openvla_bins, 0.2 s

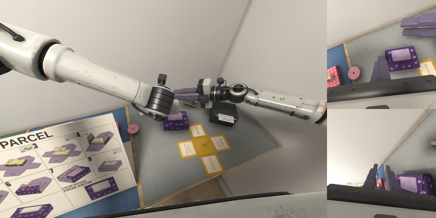R 65 -71 555, -85 -4 52, 33 74 59, 26. L -19 14 515, -4 12 99, 100 -5 4, 0. Base. Camera 1362, 0 -67 -75

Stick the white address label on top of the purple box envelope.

128 128 128 129 129 129 53 128 128 128 128 128 128 0 121 128 118
